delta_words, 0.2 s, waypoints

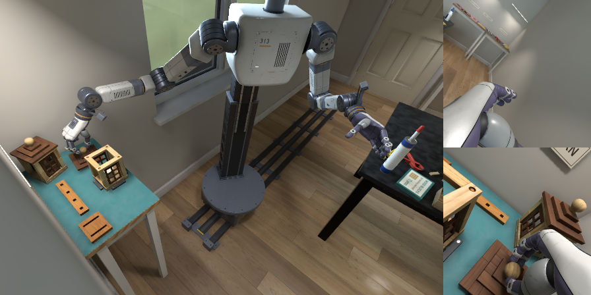R -523 752 713, 0 100 0, -63 0 -77, 21, tips 15 28 124, 24 64 126, 7 63 125, -10 41 63, -21 39 57. L 517 496 569, -55 13 -83, -83 1 55, 96, tips 15 12 123, 21 -106 124, 4 -106 125, -13 -107 122, -28 -104 102. Base. Camera 815, 6 70 71, 100 -8 0

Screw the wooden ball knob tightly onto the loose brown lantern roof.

R left 1 down 4 away 1 cw 5 close 15t501508498i500495499m499497499r500500497l501501497 L right 0 B500500500
